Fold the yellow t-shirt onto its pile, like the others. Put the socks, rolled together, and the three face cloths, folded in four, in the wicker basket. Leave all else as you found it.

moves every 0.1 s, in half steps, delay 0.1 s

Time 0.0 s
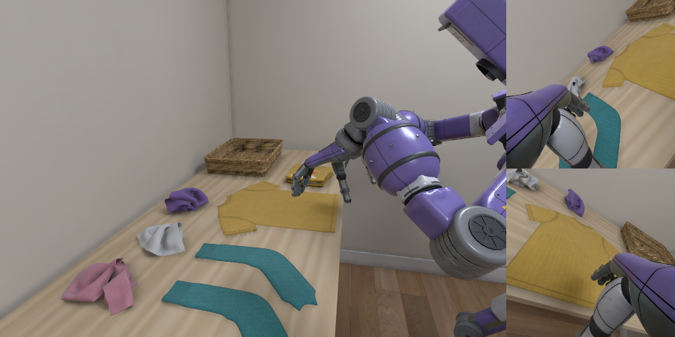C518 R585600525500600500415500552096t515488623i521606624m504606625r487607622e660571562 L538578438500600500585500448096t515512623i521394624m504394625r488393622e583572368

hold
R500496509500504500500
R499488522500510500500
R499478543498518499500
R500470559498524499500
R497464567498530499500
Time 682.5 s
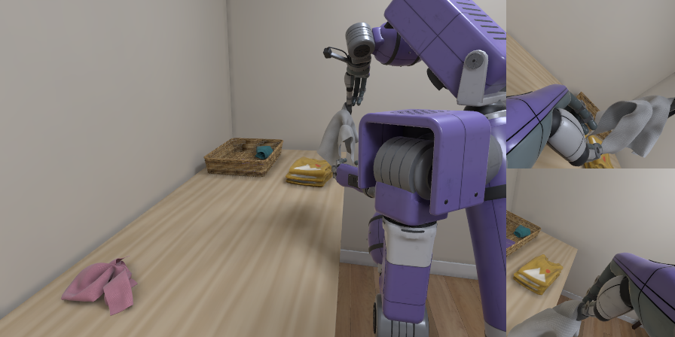C518 R574534520497598520539483590000t515542625i519555627m504549626r488547622e640500483 L571577495528500596596500472022t515471624i521434625m504433625r488433622e567624384

hold
hold
hold
hold
hold
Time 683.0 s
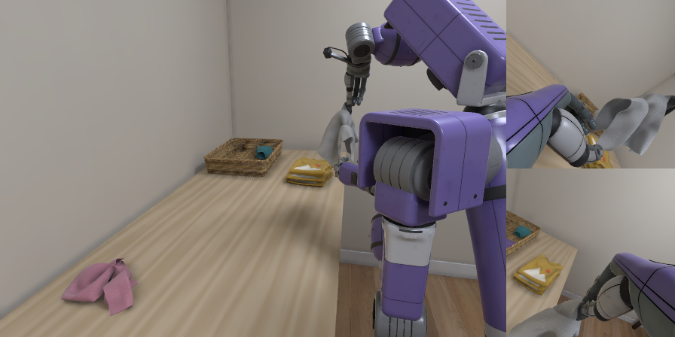C518 R574534520497598520539483590000t515542625i519555627m504549626r488547622e640500483 L572576495527500596596500473024t515473624i521434626m504434625r488433622e567624386

hold
L502500505e492500507
L503500511500502500500e482500515
L504500518e478498524
L504500523500502500500e477498529
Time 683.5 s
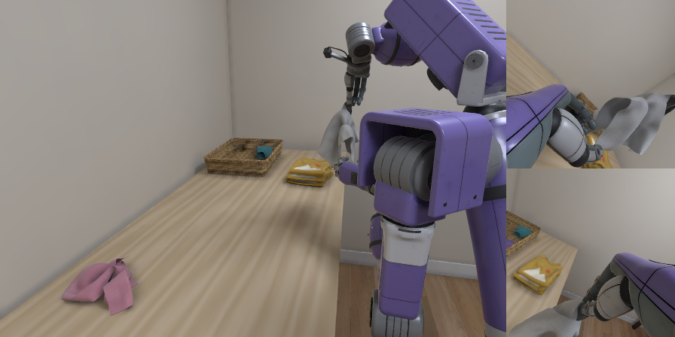C518 R574534520497598520539483590000t515542625i519555627m504549626r488547622e640500483 L573576496527499596596500472024t515473624i521434626m504434625r488433622e565624388

L504498525500504500500e478496531
L504498525e479496530
L505498521e478496527
L504500514500502500500e480496521
hold
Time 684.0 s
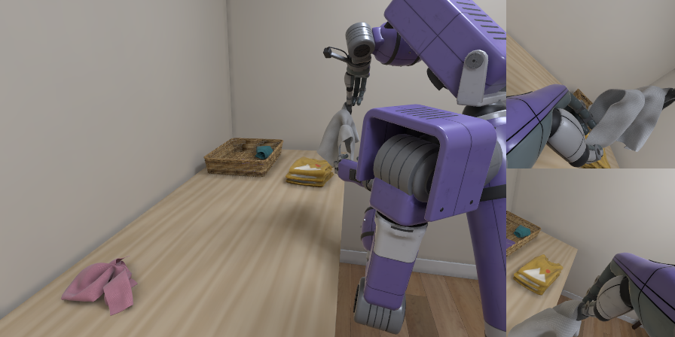C518 R574534520497598520539483590000t515542625i519555627m504549626r488547622e640500483 L574576503530499596596500470024t515473624i521434626m504434625r488433622e560623395

L499500502
hold
hold
hold
hold
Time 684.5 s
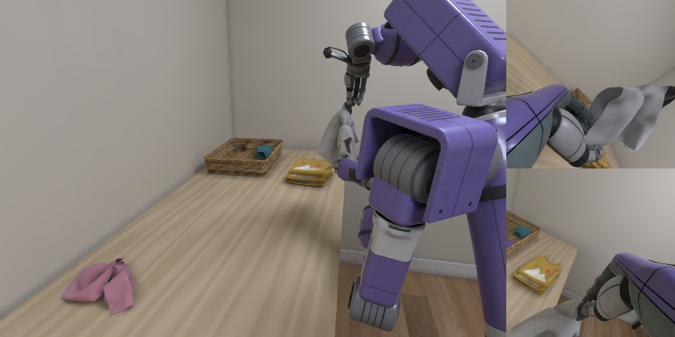C518 R574534520497598520539483590000t515542625i519555627m504549626r488547622e640500483 L574576503530500595595500470024t515473624i521434626m504434625r488433622e558622396

hold
hold
hold
hold
hold
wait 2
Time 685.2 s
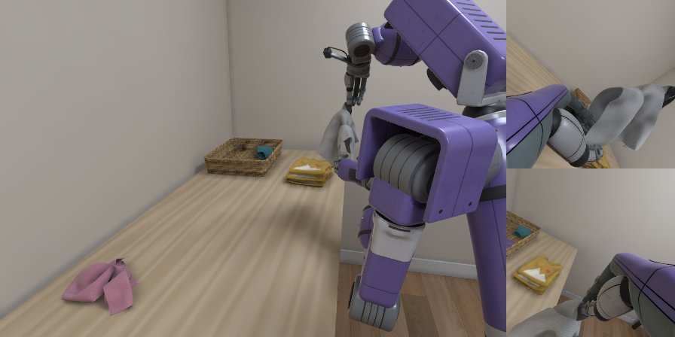C518 R574534520497598520539483590000t515542625i519555627m504549626r488547622e640500483 L574576503530500595595500470024t515473624i521434626m504434625r488433622e558622396

Lt500496500i500506500m500505500r500505500
hold
Lt500496500i500506500m500505500r500505500
Lt500496500i500506500m500505500r500505500
Li500506500m500505500r500505500
Lt500496500i500506500m500505500r500505500
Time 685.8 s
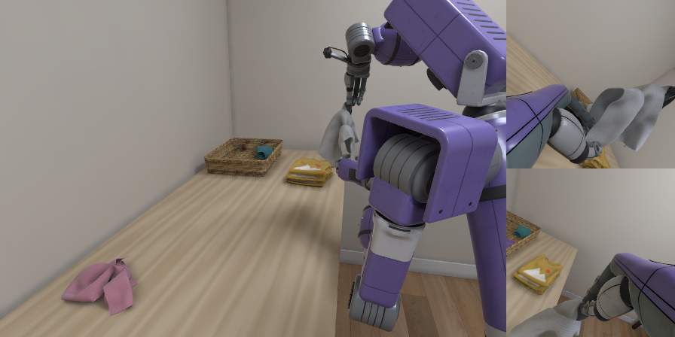C518 R574534520497598520539483590000t515542625i519555627m504549626r488547622e640500483 L574576503530500595595500470011t515467624i521442626m504441625r488440622e558622396

Lt500496500i500507499m500505500r500505500
Lt500496500i500507499m500505500r500505500
Lt500496500i500506499m500505500r500505500
Lt500495500m500505500r500505500
Lt500494500i500504499m500506500r500505500
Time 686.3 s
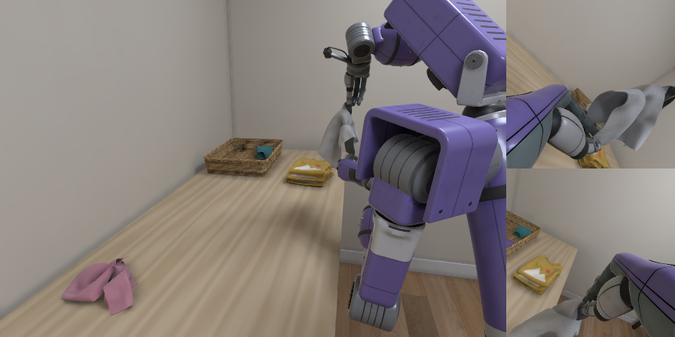C518 R574534520497598520539483590000t515542625i519555627m504549626r488547622e640500483 L574576503530500595595500470001t515464625i521450626m504448626r487448622e558622396

Lt500495499i500502499m500503499r500505500
Lt500488496i499508497m500504497
Lt501479493i498513495m501506497
Lt502474490i497517493m501508496
hold
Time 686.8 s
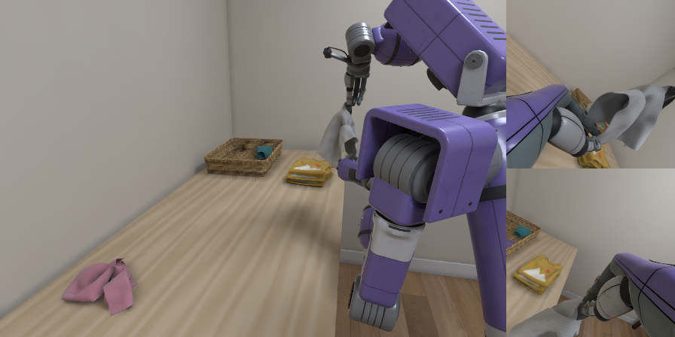C518 R574534520497598520539483590000t515542625i519555627m504549626r488547622e640500483 L574576503530500595595500470000t515463625i522450626m504450626r487453622e558622396

Lt502473489m501508496
Li496513494
hold
hold
Li501515494m500508496
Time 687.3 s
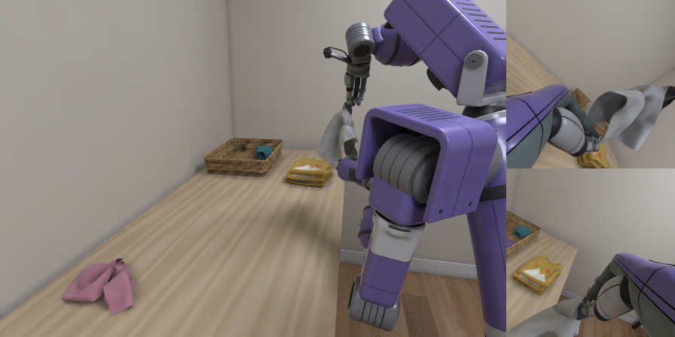C518 R574534520497598520539483590000t515542625i519555627m504549626r488547622e640500483 L574576503530500595595500470000t512463625i517451625m505450626r487453622e558622396

hold
hold
hold
L502500501
Li496513494
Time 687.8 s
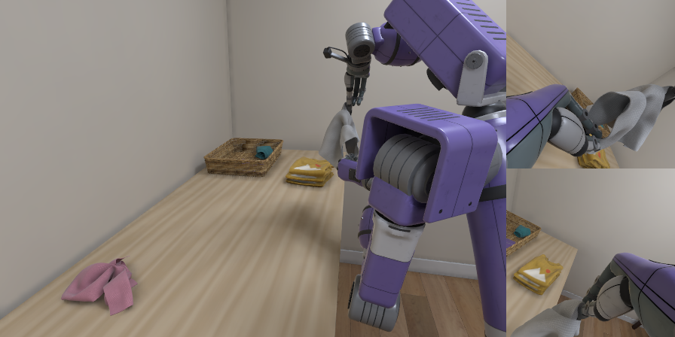C518 R574534520497598520539483590000t515542625i519555627m504549626r488547622e640500483 L574576503530499595595500470000t515463625i523452625m504450626r487453622e558622396

hold
hold
hold
hold
hold
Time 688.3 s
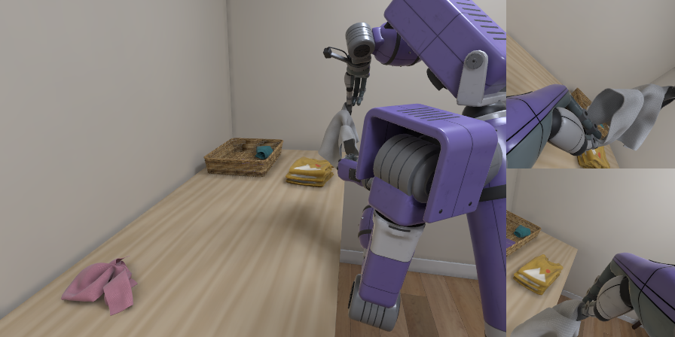C518 R574534520497598520539483590000t515542625i519555627m504549626r488547622e640500483 L574576503530500595595500470000t513459624i522452625m504451626r487453622e558622397

hold
hold
hold
hold
hold
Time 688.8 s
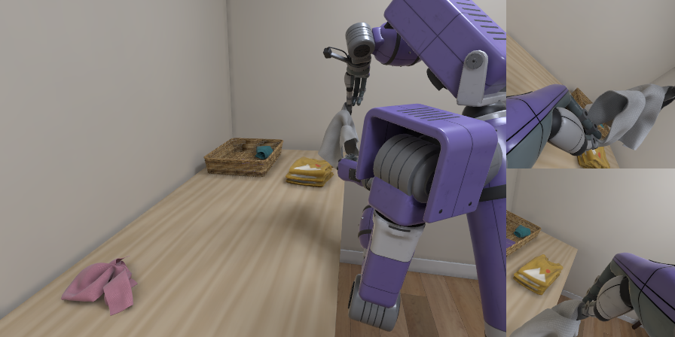C518 R574534520497598520539483590000t515542625i519555627m504549626r488547622e640500483 L574576503530500595595500470000t513460624i522452625m504451626r487453622e558622397

hold
hold
hold
hold
hold
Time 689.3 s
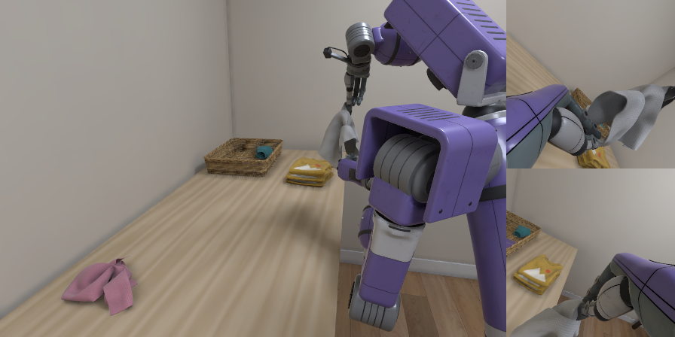C518 R574534520497598520539483590000t515542625i519555627m504549626r488547622e640500483 L574576503530499595595500470000t513460624i522452625m504451626r487453622e558622397

hold
hold
hold
hold
hold
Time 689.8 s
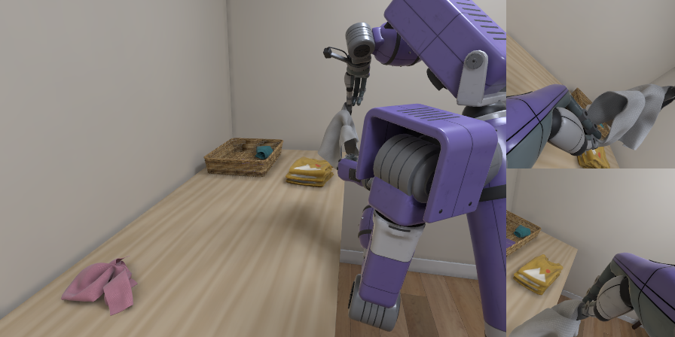C518 R574534520497598520539483590000t515542625i519555627m504549626r488547622e640500483 L574576503530499595595500470000t513460624i522452625m504451626r487453622e558622397

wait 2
L498500495e489498499
L497502489e479498497
L494504485e473498492
L493506480e473498487
L492504477e472498485
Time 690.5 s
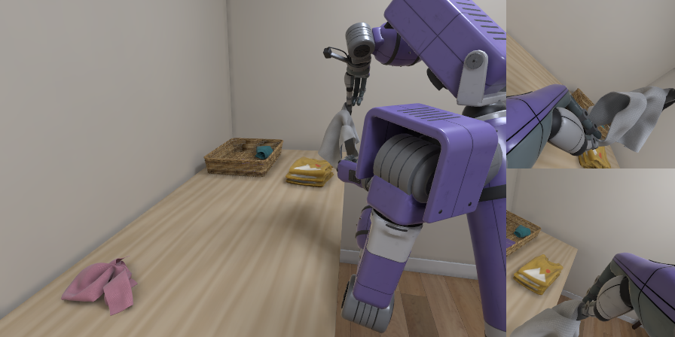C518 R574534520497598520539483590000t515542625i519555627m504549626r488547622e640500483 L573577501530499595595500470000t513460624i522452625m504451626r487453622e555622396

L492504477e471498486
L493504483e471496491
L495502488e475496495
L497500494
hold
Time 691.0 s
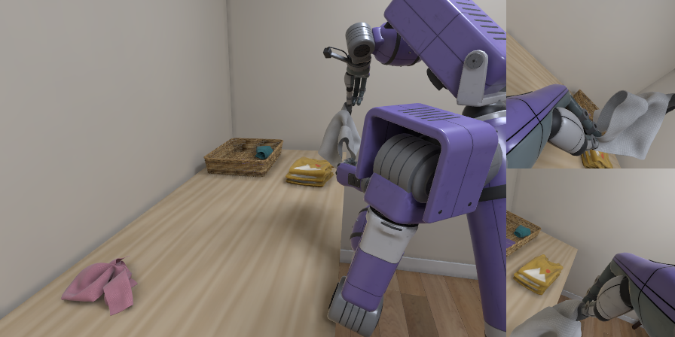C518 R574534520497598520539483590000t515542625i519555627m504549626r488547622e640500483 L571577496530499595595500470000t513460624i522452625m504451626r487453622e548621393

hold
hold
hold
hold
hold
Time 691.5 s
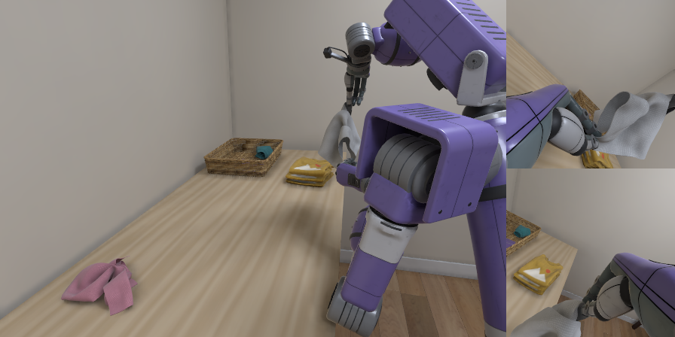C518 R574534520497598520539483590000t515542625i519555627m504549626r488547622e640500483 L571577496530499595595500470000t513460624i522452625m504451626r487453622e547621393

hold
hold
hold
hold
R501500498500498500500 L489498499497504501500
R502502496500496500500 L479496497496506503500
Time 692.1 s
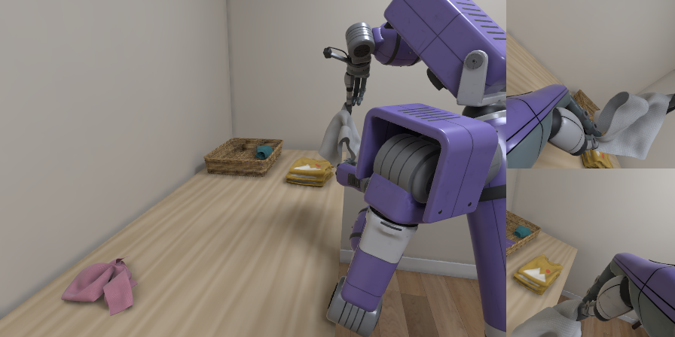C518 R574534520497598520539483590000t515542625i519555627m504549626r488547622e640500483 L571577496531500595595500469000t513459624i522452625m504451626r487453622e547621393

R504504497501494503500 L465492497494510503500
R505506496501492503500 L459490496491514504500
R506508497501490503500 L455488496491514504500e416468495
R506508494501490503500 L452488496491514504500t505478491e415462492
R507508495499490502500 L450486500492514502500e418458492
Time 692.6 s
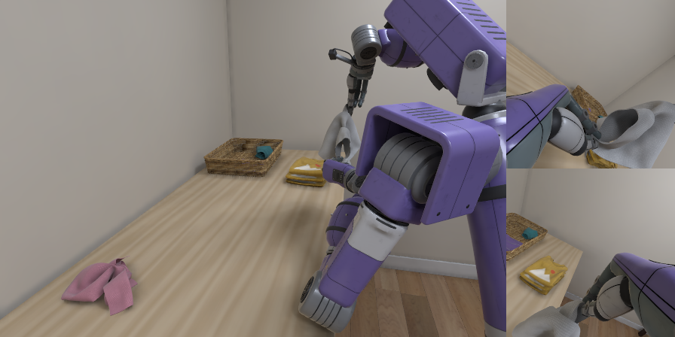C518 R575535519494598521533482593000t515542625i519555627m504549626r488547622e644501484 L562575495540507591592500460000t512459624i522452625m504451626r487453622e533617391

R507510495499490502500 L452484501494514503500
R506510497501490503500 L455484503493514505500
R507510495501490503500 L456482506493514505500
R509512496501490503500 L454482509494512503500
R509514496499490502500 L456482510494512503500
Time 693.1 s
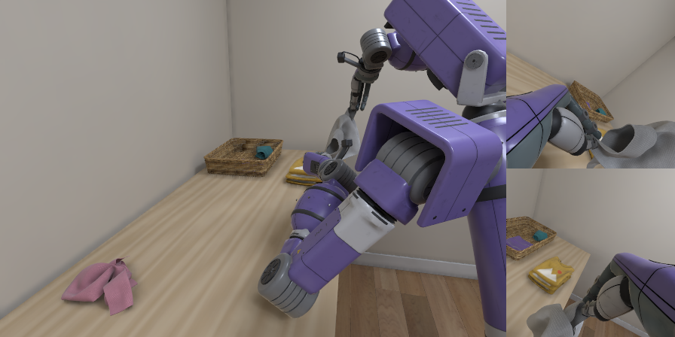C518 R577538517490597520525483595000t515542625i519555627m504549626r488547622e650502486 L550571496551514585585500448000t512459624i522452625m504451626r487453622e513605389

R509514496499490502500 L458480511494512503500
R507514495501490503500 L456480510494512503500
R509516496501490503500 L456478510495512504500e450434487
R509518496501490503500 L458478511495512504500
R509518496499492502500 L458478514495512504500
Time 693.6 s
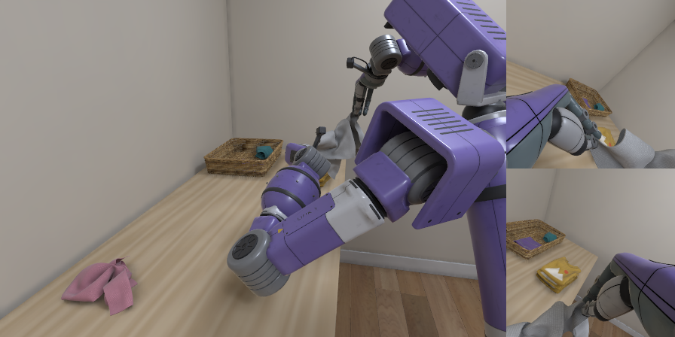C518 R579541516486597520517483597000t515542625i519555627m504549626r488547622e656505488 L539566498559520578579500439000t512459624i522452625m504451626r487453622e500590386

R509518496498492504500 L458478514496510503500
R509518496500490504500 L460476515496510503500
R512520495501490503500 L460476515496510503500
R511522497501490503500 L461476517498510504500
R511522497501492503500 L461476517498508504500
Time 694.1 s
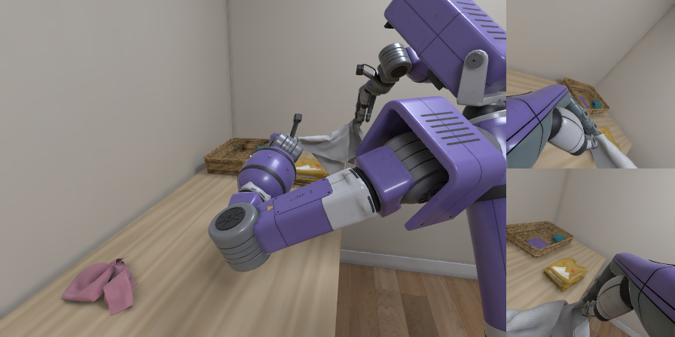C518 R581547515482597518509483598000t515542625i519555627m504549626r488547622e662509489 L529560502566524571573500432000t512459624i522452625m504451626r487453622e492576384

R508516498499494502500 L472480514498506504500
R507512499499496502500e513502498 L480486512499504502500
R503506499 L490492506
R501502498
hold
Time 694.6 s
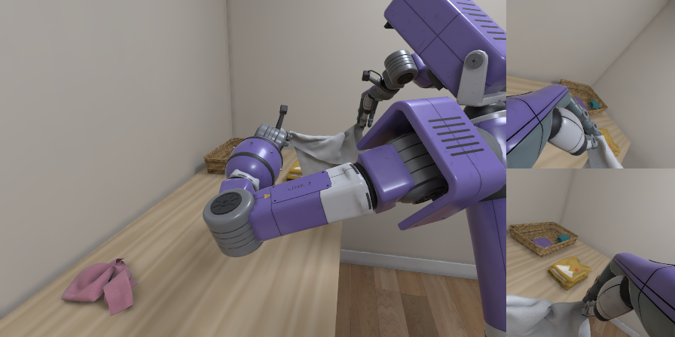C518 R583550515480596518505483598000t515542625i519555627m504549626r488547622e667511489 L523557505569526568570500429000t512459624i522452625m504451626r487453622e489569386

hold
hold
hold
hold
hold
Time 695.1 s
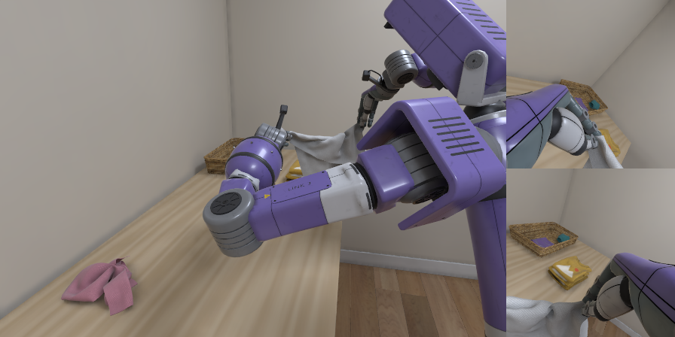C518 R583550514480596518505483598000t515542625i519555627m504549626r488547622e667511489 L523557505569526568570500429000t512459624i522452625m504451626r487453622e489569386

hold
hold
hold
L500500500500502500500
hold
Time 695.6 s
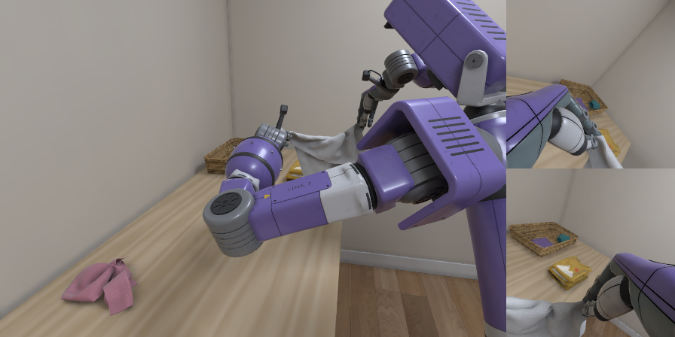C518 R583550514480596518505483598000t515542625i519555627m504549626r488547622e667511489 L523557505569526568570500429000t512459624i522452625m504451626r487453622e489569386

hold
hold
hold
hold
hold
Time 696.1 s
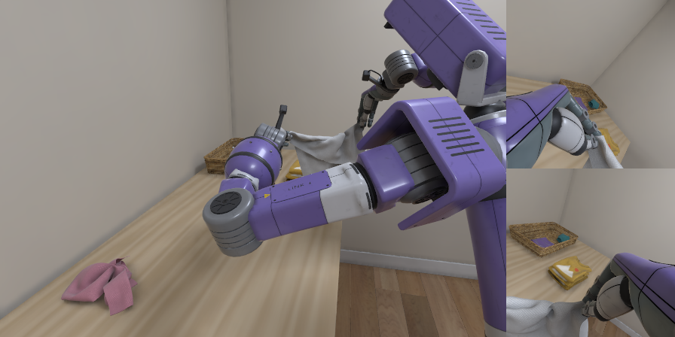C518 R583550514480596518505483598000t515542625i519555627m504549626r488547622e667511489 L523557505569526567570500428000t512459624i522452625m504451626r487453622e489569386

hold
hold
hold
hold
hold
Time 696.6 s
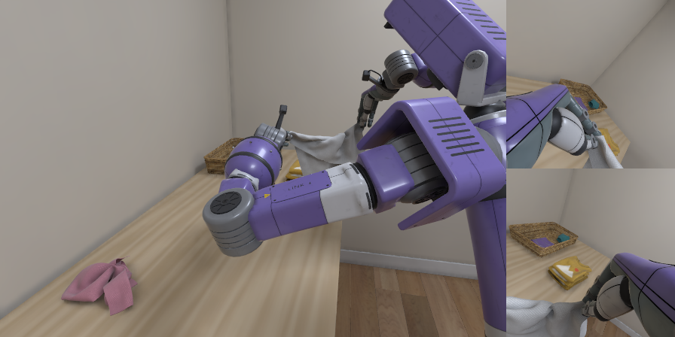C518 R583550514480596518505483598000t515542625i519555627m504549626r488547622e667511489 L523557505569526567570500428000t512459624i522452625m504451626r487453622e489569386

hold
hold
hold
hold
hold
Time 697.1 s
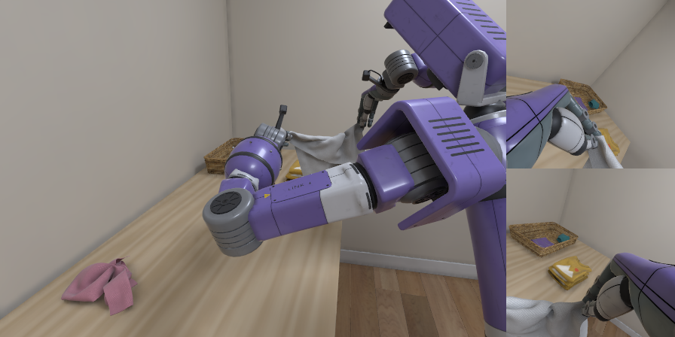C518 R583550514480596518505483598000t515542625i519555627m504549626r488547622e667511489 L523557505569526567570500428000t512459624i522452625m504451626r487453622e489569386

hold
hold
hold
hold
hold
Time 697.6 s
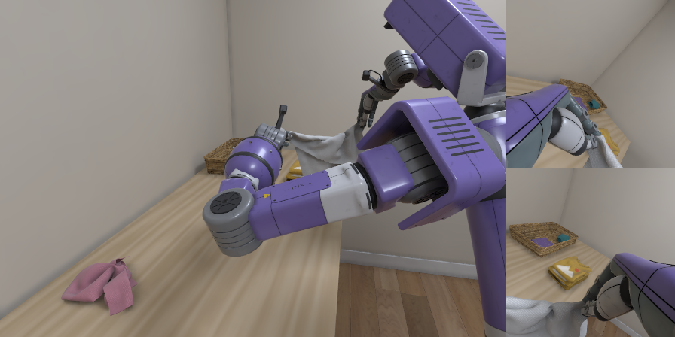C518 R583550514480596518505483598000t515542625i519555627m504549626r488547622e667511489 L523557505569526567570500428000t512459624i522452625m504451626r487453622e489569386

hold
hold
hold
R504506502501498503500 L502494501495502504500
R504512505502496505500 L504486500492504510500
R505520507502494508500 L509478500489508517500
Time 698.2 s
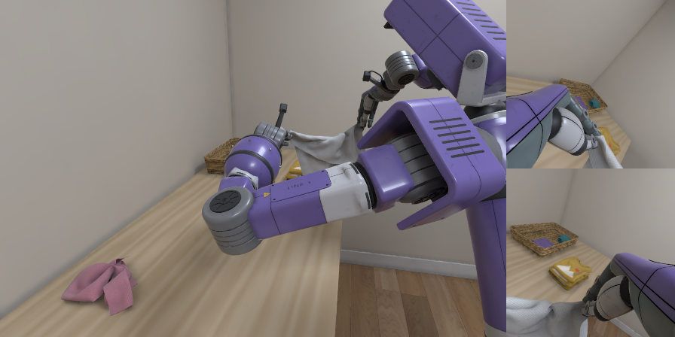C518 R583551515479596518505483598000t515542625i519555627m504549626r488547622e667511489 L524556505569528566569500428000t512459624i522452625m504451626r487453622e489568386

R507524508503494511500 L512474500486512522500
R509526509503494511500 L514470499485514524500
R509528509503494511500 L516470500485514524500
R507528508502492513500 L516470500487514525500
R505528507502492513500 L516472500487514525500e500472537
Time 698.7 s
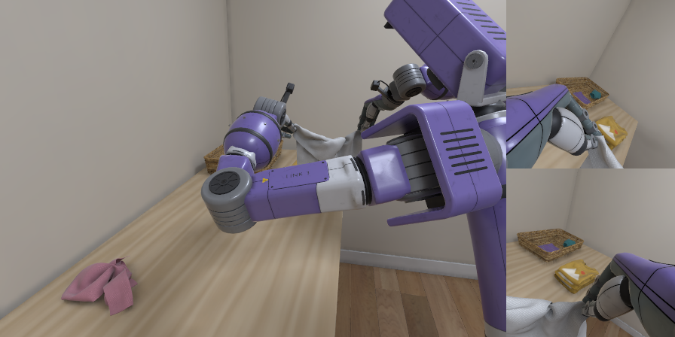C518 R584557517469593519501480598000t515542625i519555627m504549626r488547622e674517491 L527550504568549554560503420000t512459624i522452625m504451626r487453622e488562393

R508528507502494513500 L518472501487514525500e500468537
R506530506504496514500 L518472501488514526500
R506530506503496515500 L518474501488514526500
R506530506501496514500 L519476499490512526500
R506530506501496514500 L521478500490512526500
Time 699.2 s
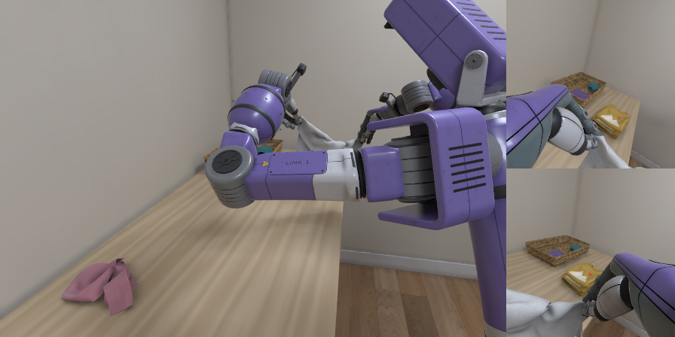C518 R586564518457588519498478598000t515542625i519555627m504550626r488547622e682526491 L531543504561569539549507413000t512458624i522452625m504451626r487453622e488554403

R504530505502496517500e526526494 L521478500493512526500
R503530504502496517500 L521478500493512526500
R501530503502496517500 L521480500493514526500
R501530503500498516500 L521482500495514527500
R500530504500498516500 L520484502495516527500
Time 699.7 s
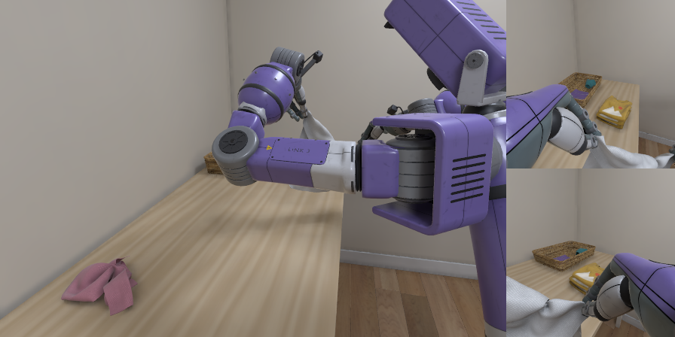C518 R586572519444581519498476597000t515542625i519555627m504550626r488547622e688533489 L536539503547584528536511407000t512458624i522452625m504451626r487453622e491546413

R499526506500496516500 L521484500496516528500
R499528506500496516500 L521484500497516526500
R499526506500498516500 L522486501498516524500
R497526505501498514500 L521486500498516524500
R495526504501498514500 L521488500500516525500
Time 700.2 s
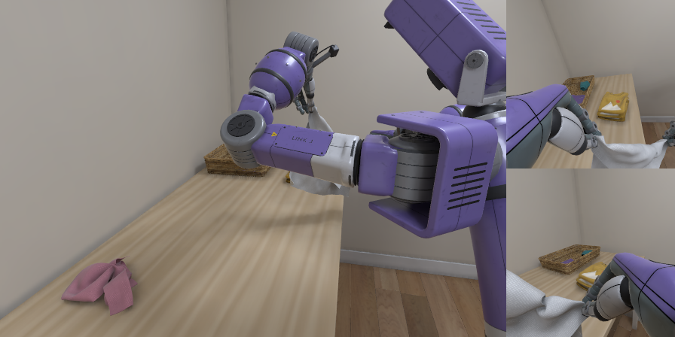C518 R585579521433572518500476597000t515542625i519555627m504550626r488547622e692542488 L541535503529594520520514403000t512458624i522452625m504451626r487453622e495540421

R495528504500498516500 L521488500500518525500
R494526506500498516500 L521490500500518525500
R496524507500498516500e502522496 L519492499501518523500
R495520504499498513500 L516494500502514522500
R497516501500498509500 L512496500501510514500
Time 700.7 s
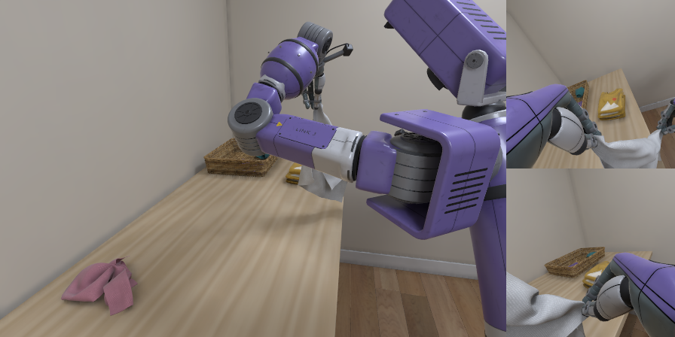C518 R583585522423562516501476597000t515542625i519555627m504550626r488547622e694549487 L545533503510598517501517401000t512457624i522452625m504451626r487453622e499534426

R497508501500500504500 L507496499501506507500
R500502500
hold
hold
hold
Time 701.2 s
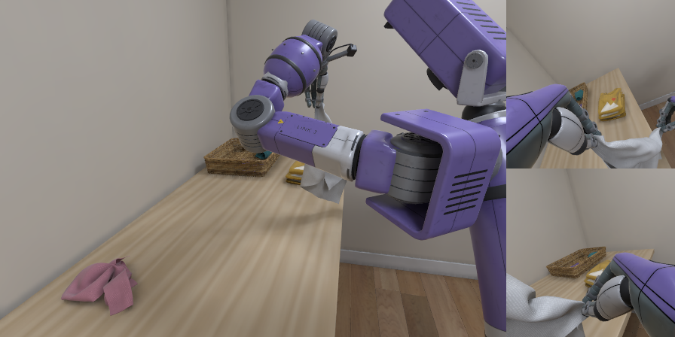C518 R583586522421560516501476597000t515542625i519555627m504550626r488547622e694551487 L546532503506598517496517402000t512457624i522452625m504451626r487453622e500533427

hold
hold
Rt503523490m501493496
Rt502513494i501491496m501500498r499506500
Rt501496498i502507500m500511499r500513500
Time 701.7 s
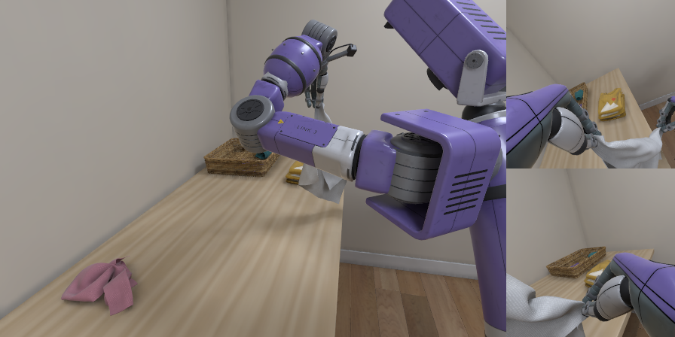C518 R583586522421560516501476597000t515542625i519555627m504550626r488547622e694551487 L546532503506598517496517402000t512457624i522452625m504451626r487453622e500533427

Rt500486500i501512499m500515500r499517501
Rt499484500i500513499m500515500r501511499
Rr500509499
Rt500495500i500503500
Rm500501500
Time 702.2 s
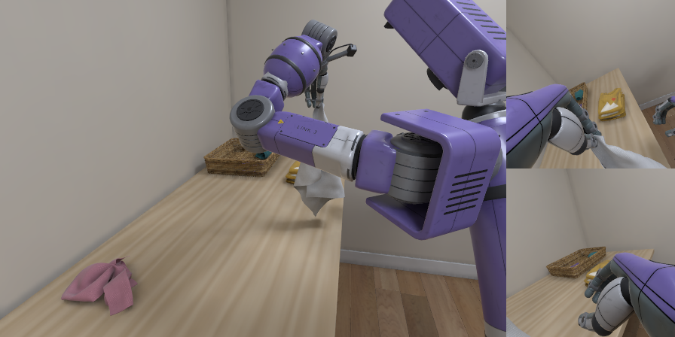C518 R583586522421560516501476597026t515526624i521568625m504567625r487565621e694551487 L546532503506598517496517402000t512457624i522452625m504451626r487453622e500533427

hold
hold
R500502500499500502500
R501504498497500505500
R506510494495502513500
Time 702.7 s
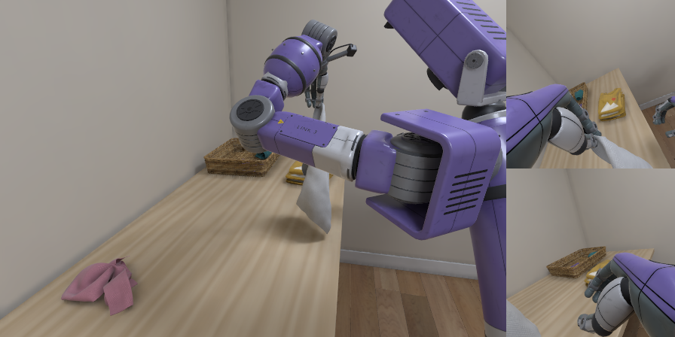C518 R583587522421559516502476597027t515526624i521568626m504568625r487568621e694551487 L546532503506598517496517402000t512457624i522452625m504451626r487453622e500533427

R508516490493502521500
R509522487490502526500
R509522487490502526500
R509522484490504526500e516544479
R510524485487504527500e516552475
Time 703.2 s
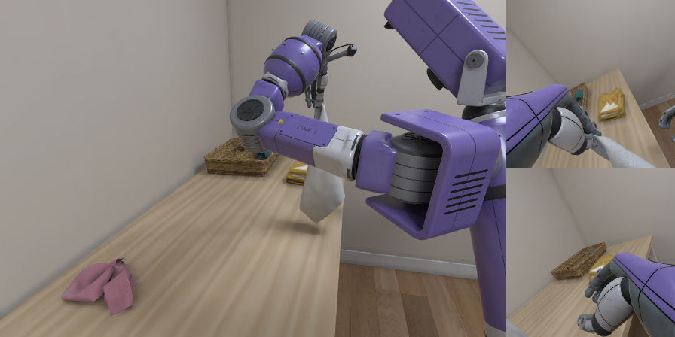C518 R585591519411544513507485599027t515526624i521568626m504568625r487568621e697558484 L546532503506598517496517402000t512457624i522452625m504451626r487453622e500533427

R509524487487502527500e515552472
R507522488489502528500e512554470
R505520487490502526500e511570458 L500500500
R505518487492502523500e509572455
R507516492493504517500e508562456
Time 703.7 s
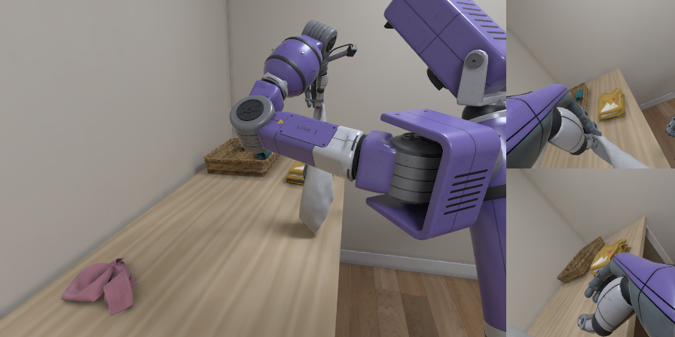C518 R586595516403523512512497599027t515526624i521568626m504568625r487568621e701573476 L546532503506598517496517402000t512457624i522452625m504451626r487453622e500533427

R505508496e504536472
Re501514489
hold
R500502500
hold
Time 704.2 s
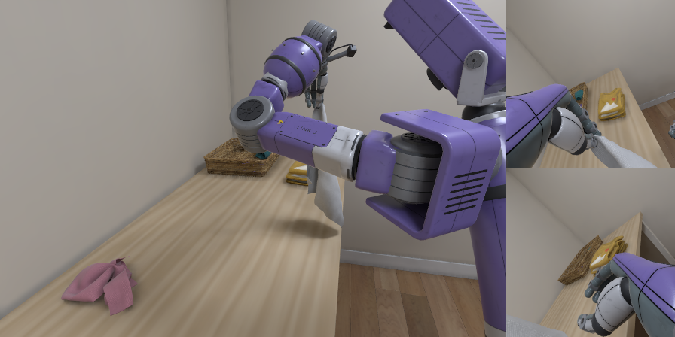C518 R587597515402518513513500599027t515526624i521568626m504568625r487568621e702581470 L546532503506598517496517402000t512457624i522452625m504451626r487453622e500533427

hold
hold
hold
hold
hold
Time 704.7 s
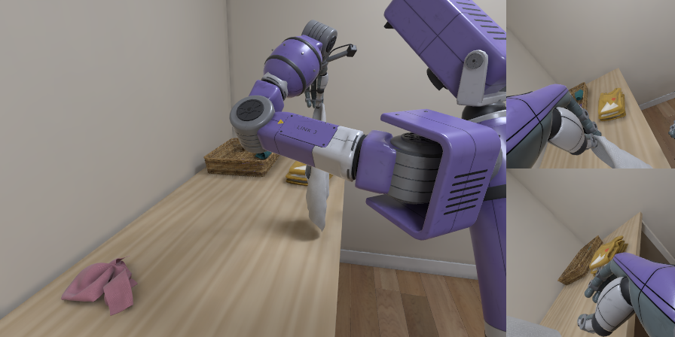C518 R587597515402518513513500599027t515526624i521568626m504568625r487568621e702581470 L546532503506598517496517402000t512457624i522452625m504451626r487453622e500533427

hold
hold
hold
hold
hold
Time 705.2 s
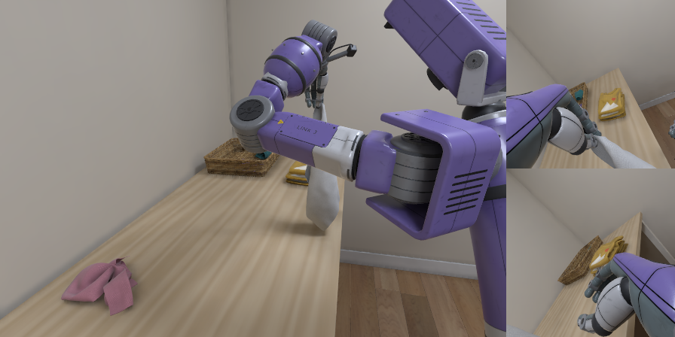C518 R587597515402518513513500599027t515526624i521568626m504568625r487568621e702581470 L546532503506598517496517402000t512457624i522452625m504451626r487453622e500533427

hold
hold
hold
hold
hold
